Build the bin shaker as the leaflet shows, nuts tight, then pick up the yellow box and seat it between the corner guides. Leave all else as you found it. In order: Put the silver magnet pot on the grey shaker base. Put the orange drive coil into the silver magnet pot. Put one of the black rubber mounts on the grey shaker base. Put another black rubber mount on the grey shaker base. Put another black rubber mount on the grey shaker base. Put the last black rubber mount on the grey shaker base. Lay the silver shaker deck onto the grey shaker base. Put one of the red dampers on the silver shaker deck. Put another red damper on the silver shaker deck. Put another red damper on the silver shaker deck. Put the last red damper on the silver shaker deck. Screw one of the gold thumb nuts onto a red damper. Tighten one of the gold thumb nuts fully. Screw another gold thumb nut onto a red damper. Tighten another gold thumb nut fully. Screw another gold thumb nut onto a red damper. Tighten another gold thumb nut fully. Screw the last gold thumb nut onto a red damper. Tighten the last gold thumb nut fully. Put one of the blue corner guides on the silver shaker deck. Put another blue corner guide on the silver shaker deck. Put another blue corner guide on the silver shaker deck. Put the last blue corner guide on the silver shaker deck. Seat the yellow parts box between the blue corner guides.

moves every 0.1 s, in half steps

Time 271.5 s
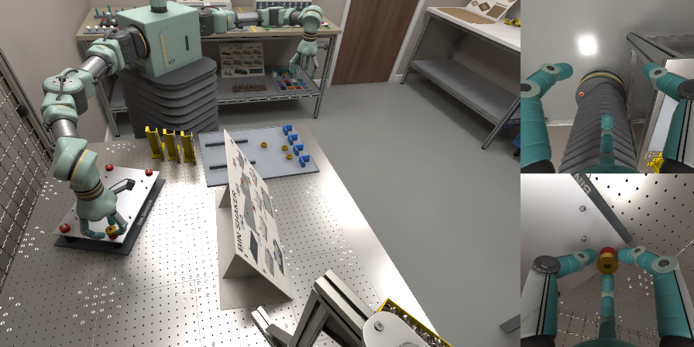C544 R404666365501600501525501403033t500476646i522512646m479513646e371601427 L559644583501600500566500425093t500555646i547473647m453473647e522602642

R498496502500410500500
R499498504500374498500t500499500i500501500
R499498504500360498500
R499498504498356498500
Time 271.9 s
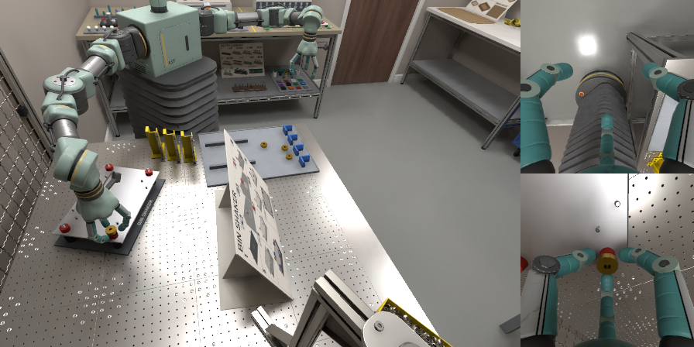C544 R404666365500600501581500441035t500474647i522513647m478513647e371601427 L559644583501600500566500425093t500555646i547473647m453473647e522602642

R498496502498354498500
R498496502498354500500
R498496502498354500500
R501496504500354500500
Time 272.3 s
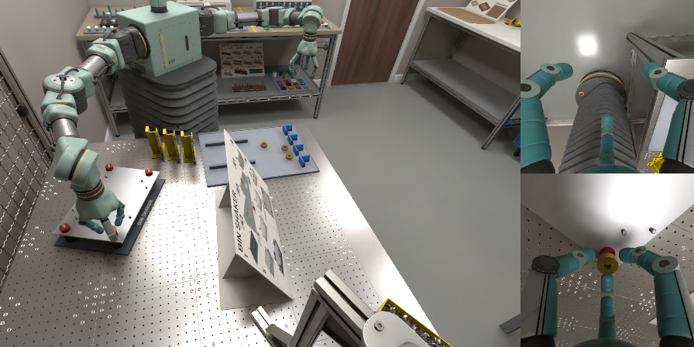C544 R404666365500600500598500520035t500474647i522513647m478513647e371600427 L559644583501600500566500425093t500555646i547473647m453473647e522602642

R499496504500354500500
R499496504500354498500
R498498502498354498500
R498498502498354498500
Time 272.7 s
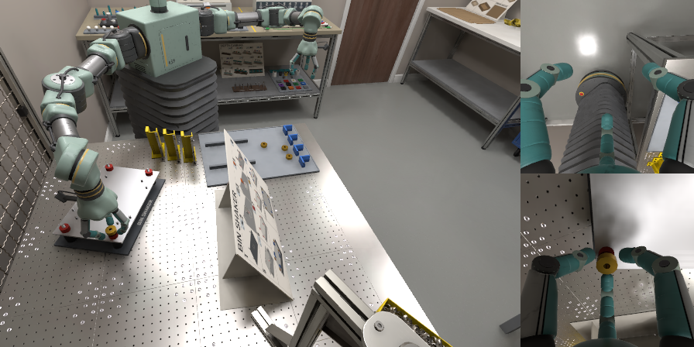C544 R404666365500600500551500586035t500474647i522513647m478513647e371600427 L559644583501600500566500425093t500555646i547473647m453473647e522602642

R498496502498354500500
R498496502500354500500
R499496504500356500500
R499496504500356498500
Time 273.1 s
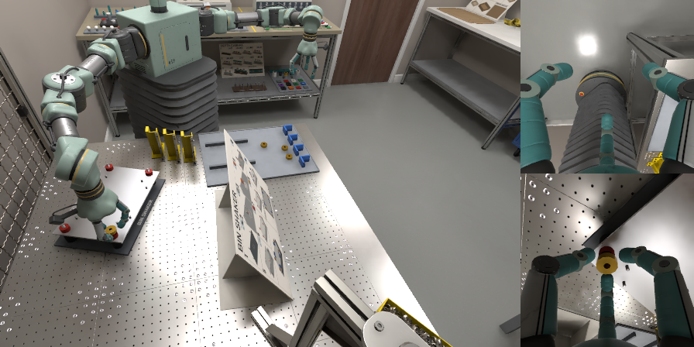C544 R405666365500600500470500595035t500474647i522513647m478513647e371599427 L559644583501600500566500425093t500555646i547473647m453473647e522602642

R499496504498354498500
R498496502498354498500
R498498502498354500500
R498498502500354500500
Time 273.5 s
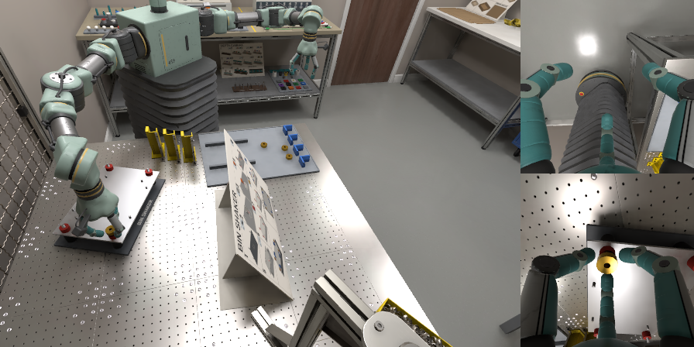C544 R404666365501600500409501542035t500474647i522513647m478513647e370599427 L559644583501600500566500425093t500555646i547473647m453473647e522602642

R498498502500354500500
R498496502500354498500
R498496502500354498500
R499496504498354498500
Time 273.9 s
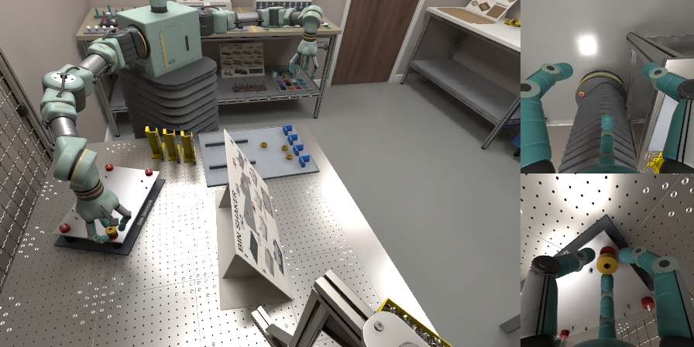C544 R404666365501600501408501461035t500474647i522513647m478513647e371598427 L559644583501600500566500425093t500555646i547473647m453473647e522602642

R499496504498354498500t500504500i496498500m505498500
R499496504498354498500t500505500i496497500m505497500
R498496502500362500500t500505500i496497500m505497500
R498496502500404500500t500505500i496497500m505497500
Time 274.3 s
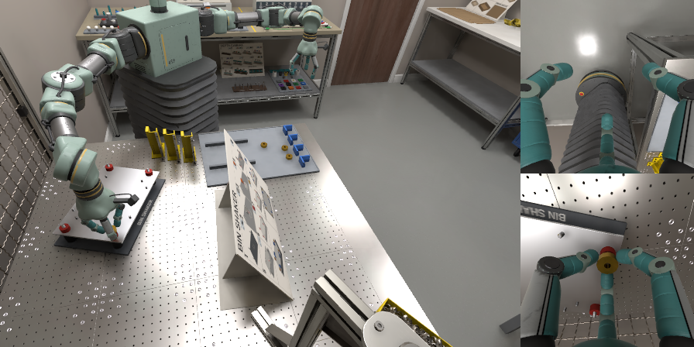C544 R404666365501600501465501406026t500479647i518511647m482510647e371598427 L559644583501600500566500425093t500555646i547473647m453473647e522602642

R498498502500458500500t500505500i499500500m502499500
R499498504500530500500t500504498i494497497m507496496
R498498502500588500500t500508496i488493494m514493493
R498498502500624500500t500512493i484490490m518490489
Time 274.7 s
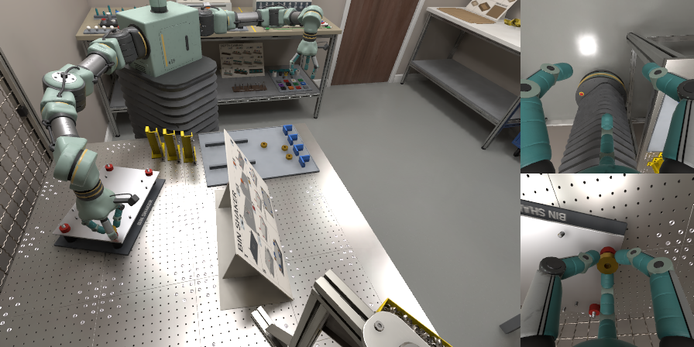C544 R404666365501600501450501413022t500481646i517509646m484510647e371598427 L559644583501600500566500425093t500555646i547473647m453473647e522602642

R498496502500640500500t500512494i484491491m517490490
R499496504500644500500t500510495i486493493m515491492
R499496504500646500500t500512494i484493492m516490491e508498498
R499496504502646500500
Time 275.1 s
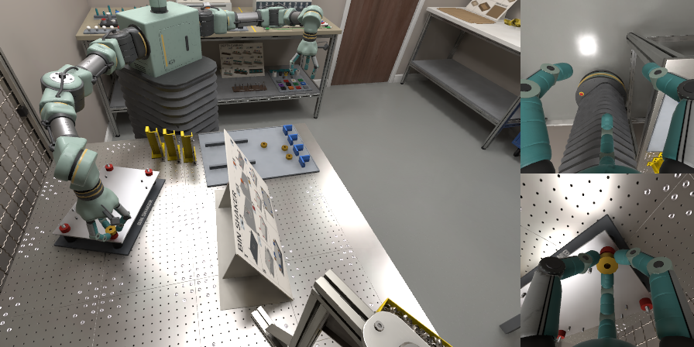C544 R404666365501600500403501477021t500481646i517509646m484509646e370599427 L559644583501600500566500425093t500555646i547473647m453473647e522602642

R498496502502644500500t500512495
R498496502502644502500
R498496502500644502500
R499496504500646502500
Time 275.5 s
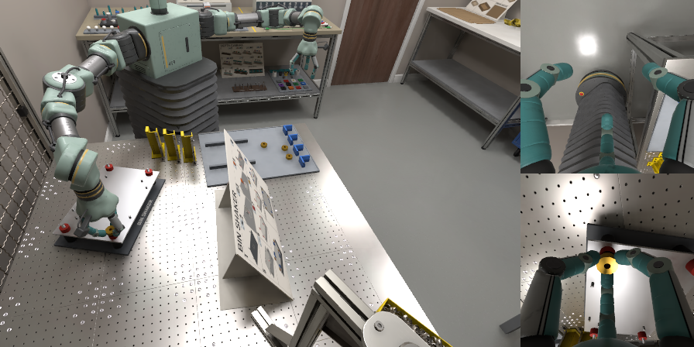C544 R405666365501600500417500556021t500481646i517509646m484509646e371598427 L559644583501600500566500425093t500555646i547473647m453473647e522602642

R499496504500646500500
R499496504500646500500
R498496502500644500500
R498496502500644502500
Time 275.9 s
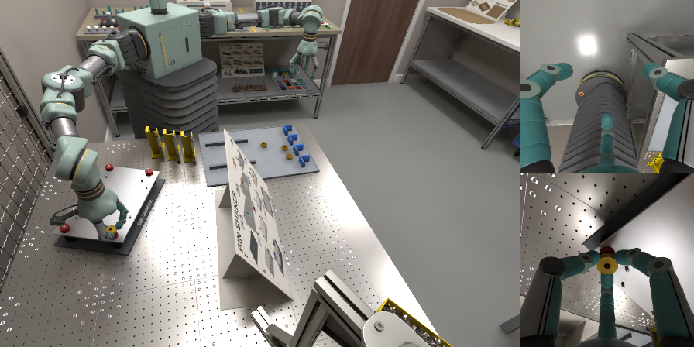C544 R405666365500600500486500599021t500481646i517509646m484509646e370599427 L559644583501600500566500425093t500555646i547473647m453473647e522602642

R499496504502644500500
R499496504502646500500
R499496504502646500500
R499496504500646502500
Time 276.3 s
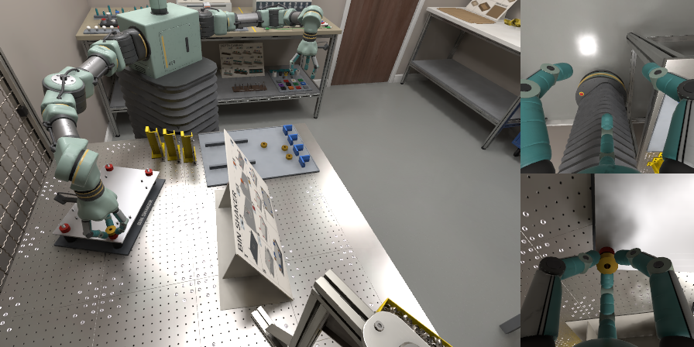C544 R405666365500600500555500583021t500481646i517509646m484509646e371600427 L559644583501600500566500425093t500555646i547473647m453473647e522602642

R499496504500644502500
R499496504500644502500
R499496504500644500500
R499496504502646500500
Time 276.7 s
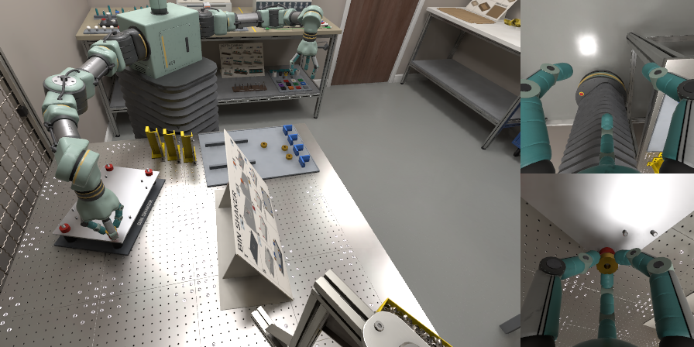C544 R405666365500600500599500516021t500481646i517509646m484509646e371600427 L559644583501600500566500425093t500555646i547473647m453473647e522602642

R499496504500646500500
R499496504500646500500
R499496504500644500500
R499496504500644500500
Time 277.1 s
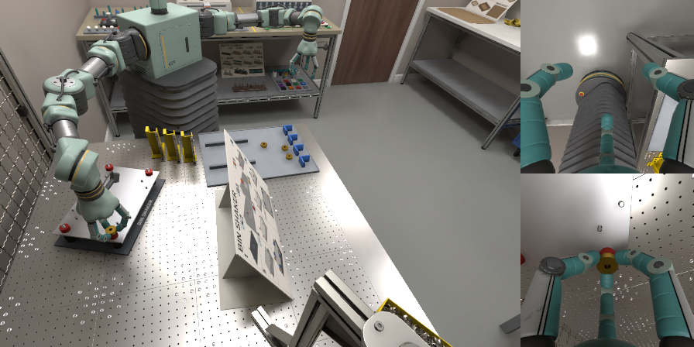C544 R404667365500600501571500430021t500481646i517509646m484509646e371601427 L559644583501600500566500425093t500555646i547473647m453473647e522602642

R499496504502638500500t500509496i488495495m512492494
R499496504500602500500t500503498i496498498m504497498
R499496504500558500500t500499500i501500500m499500500
Rt500498500i502501500m499501500
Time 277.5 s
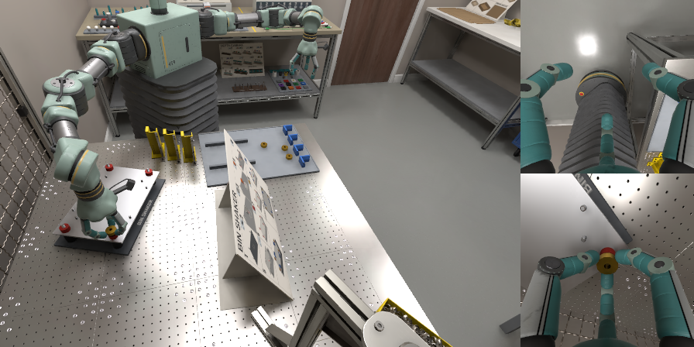C544 R404666365500600501524501403025t500480646i518510646m482510647e371602427 L559644583501600500566500425093t500555646i547473647m453473647e522602642

Rt500497500i502502500m498501500
R498496502500502500500t500496500i503502500m497501500
Rm497501499
hold
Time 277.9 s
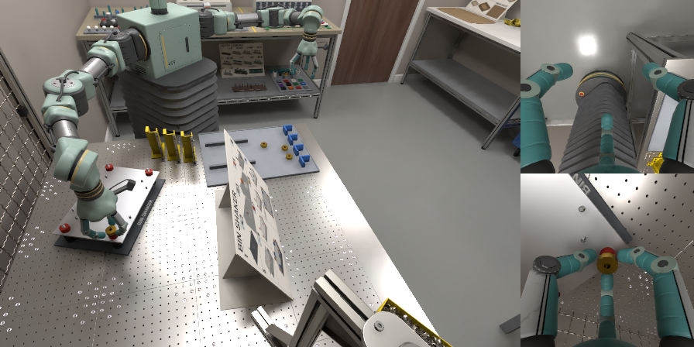C544 R404666365500600501523501403032t500476646i521512646m479512646e371602427 L559644583501600500566500425093t500555646i547473647m453473647e522602642

Rt500499500i501501500m498501500
R499498504500474500500t500499500i501501500
R499498504500430498500
R498498502500388498500
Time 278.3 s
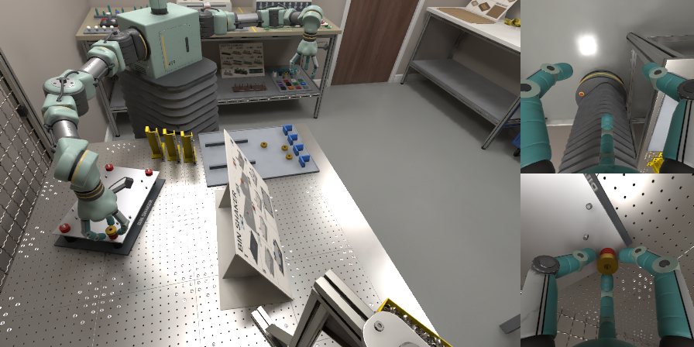C544 R405666365500600501535501406034t500475646i522513646m478512647e371602427 L559644583501600500566500425093t500555646i547473647m453473647e522602642

R498496502500366498500
R498496502498358500500
R499496504498356500500
R499496504498354500500
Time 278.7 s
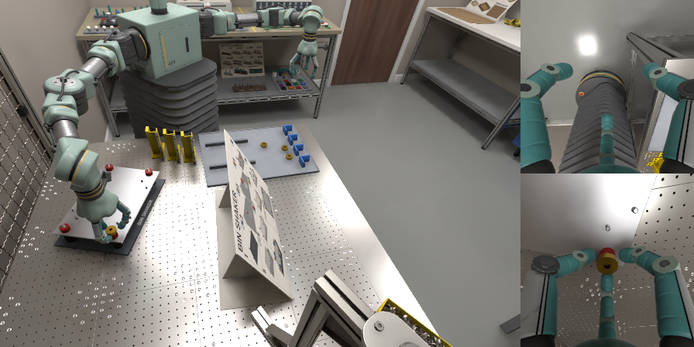C544 R404666365500600501595500468034t500475646i522513646m478512647e371601427 L559644583501600500566500425093t500555646i547473647m453473647e522602642

R499496504500354498500
R498498502500354498500
R498498502500354500500
R498498502498354500500
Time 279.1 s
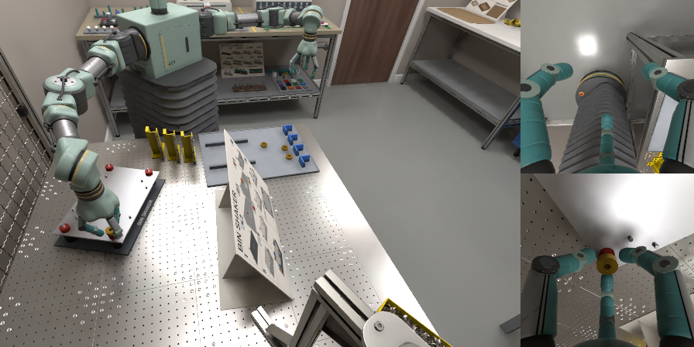C544 R404667365500600501587500549034t500475646i522513646m478512647e371601427 L559644583501600500566500425093t500555646i547473647m453473647e522602642

R499496504498354500500
R499496504498354498500
R498496502500354498500
R498496502500354498500
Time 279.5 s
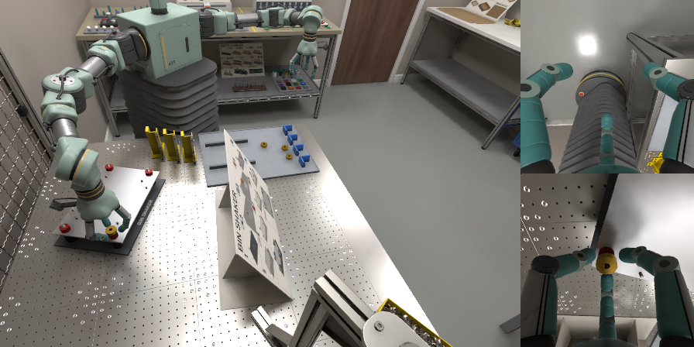C544 R404666365500600500521500598034t500475646i522513646m478512647e370600427 L559644583501600500566500425093t500555646i547473647m453473647e522602642

R498496502500354500500
R499496504498354500500
R499496504498354500500
R498498502498354498500
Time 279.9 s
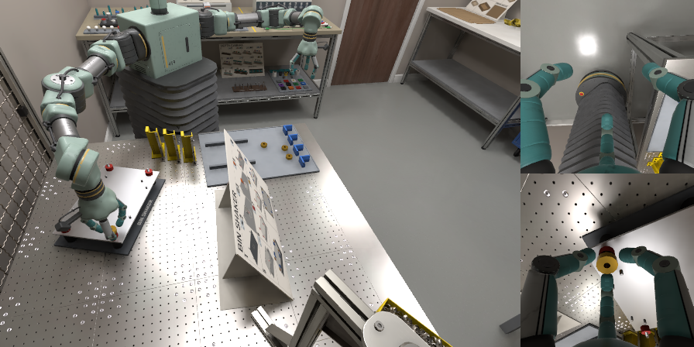C544 R405666365500600500442500581034t500475646i522513646m478512647e370600427 L559644583501600500566500425093t500555646i547473647m453473647e522602642

R498498502500354498500
R498498502500356498500
R498496502500356500500
R498496502498354498500
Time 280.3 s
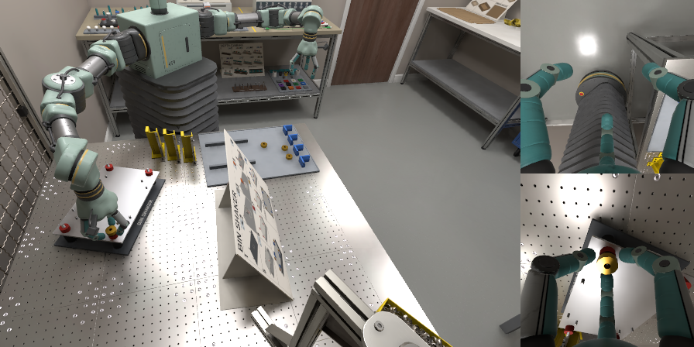C544 R404667365501600500401501512034t500475646i522513646m478512647e371600427 L559644583501600500566500425093t500555646i547473647m453473647e522602642

R498496502498354498500
R499496504500354498500
R499496504500354500500
R499496504500354500500t500507500i496498500m504498500
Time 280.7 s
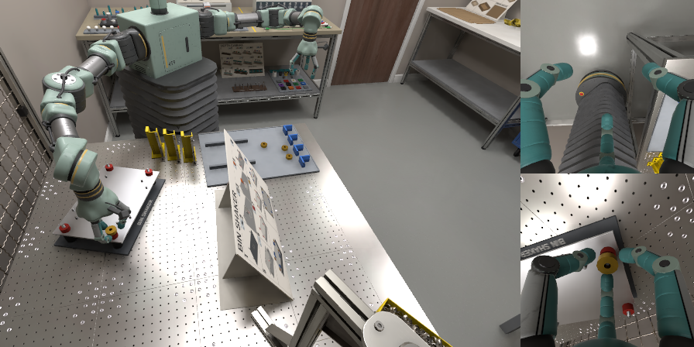C544 R404666365501600501425501434034t500475646i522513646m478512647e371599427 L559644583501600500566500425093t500555646i547473647m453473647e522602642

R498498502498354500500t500509500
R498498502498380498500t500504500i496498500m505498500
Rt500499500i496497500m505498500
R496496503500494500500i496497500m501500500
